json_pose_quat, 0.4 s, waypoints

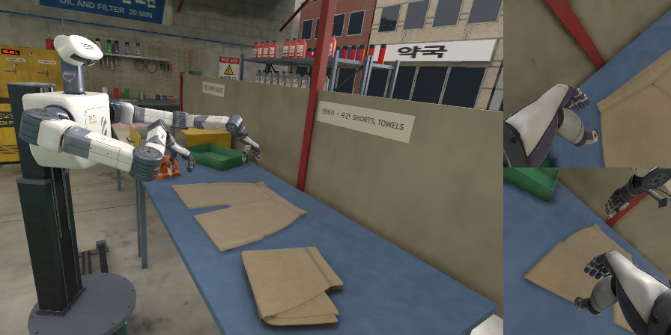R 419 167 133, 0 0 -100, 87 49 0, 54, tips 15 12 124, 21 81 125, 4 81 125, -12 82 122, -27 84 110. L 743 350 149, -1 0 -100, -89 -46 1, 54, tips 15 -13 124, 21 -81 125, 4 -82 125, -12 -82 122, -27 -84 110. Base. Camera 751 -1119 580, 0 95 -30, 100 3 8
{"right": {"position": [0.419, 0.167, 0.133], "rotation": [0.002, 0.506, 0.862, -0.001], "gripper": 0.054, "thumb": [0.015, 0.012, 0.124], "index": [0.021, 0.081, 0.125], "middle": [0.004, 0.081, 0.125], "ring": [-0.012, 0.082, 0.122], "little": [-0.027, 0.084, 0.110]}, "left": {"position": [0.743, 0.350, 0.149], "rotation": [0.003, 0.855, -0.519, -0.003], "gripper": 0.054, "thumb": [0.015, -0.013, 0.124], "index": [0.021, -0.081, 0.125], "middle": [0.004, -0.082, 0.125], "ring": [-0.012, -0.082, 0.122], "little": [-0.027, -0.084, 0.110]}, "base": [0.000, 0.000, 0.000]}

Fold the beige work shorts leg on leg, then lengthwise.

{"right": {"position": [0.384, 0.267, 0.070], "rotation": [0.000, 0.453, 0.892, -0.001], "ring": [-0.012, 0.081, 0.122]}, "left": {"position": [0.781, 0.367, 0.070], "rotation": [0.001, 0.871, -0.491, -0.002]}, "base": [0.000, 0.000, 0.001]}
